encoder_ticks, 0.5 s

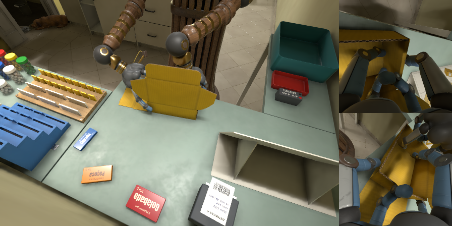R joints 3 4 6 70 55 -88 -16, 537 -75 843, 0 83 -56, 100 -2 -4, 149, tips 0 -64 175, 90 0 179, 1 105 178, 26 0 113. L joints -29 7 2 83 -23 -96 -11, 548 122 850, 6 39 -92, -81 56 19, 50, tips 0 25 179, 48 -1 184, 6 -45 185, 26 0 113. Torso joints 621. Base. Camera 1060 137 1463, -55 -16 -82, -28 96 1
2078,2097,2122,2843,2669,1042,1868,149,0,-64,175,90,0,179,1,105,178,26,0,113,1720,2122,2070,2987,1790,953,1928,50,0,25,179,48,-1,184,6,-45,185,26,0,113,621,0,0,2048

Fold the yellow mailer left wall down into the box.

2078,2094,2122,2846,2670,1044,1869,133,0,-58,174,89,0,179,2,92,181,25,0,113,1712,2119,2076,2979,1783,950,2086,33,0,10,175,43,2,183,-1,-41,185,25,0,113,620,0,0,2048
